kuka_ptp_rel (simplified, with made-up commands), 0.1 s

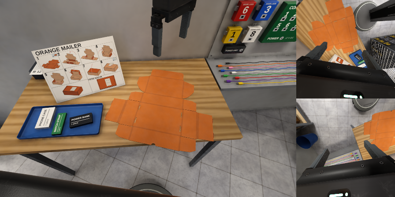R joints -11 147 10 88 -82 55 104, 413 -512 554, 0 0 -100, 0 100 0, 110. L joints 148 -9 -134 86 -32 61 -110, 493 -10 479, -3 -2 -100, -82 57 1, 110. Torso joints 858. Base. Head 7 53. Camera 125 9 696, 60 7 -79, 12 -99 0

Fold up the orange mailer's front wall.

L: PTP_REL {A1 -1.96, A2 0.45, A3 1.20, A4 0.91, A5 -2.22, A6 -2.63, A7 6.72}
